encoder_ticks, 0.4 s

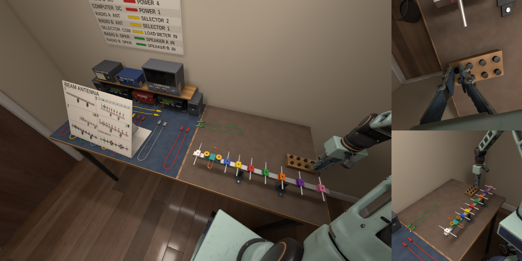R joints 18 40 4 99 -4 41 -27, 527 -133 53, 0 0 -100, -26 96 0, 13. Torso joints 345. Head 33 52. Camera -16 176 675, 52 34 -78, 55 -84 0
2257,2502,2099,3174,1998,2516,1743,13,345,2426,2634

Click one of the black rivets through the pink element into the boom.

2269,2392,2107,3189,2008,2613,1731,1,345,2424,2634
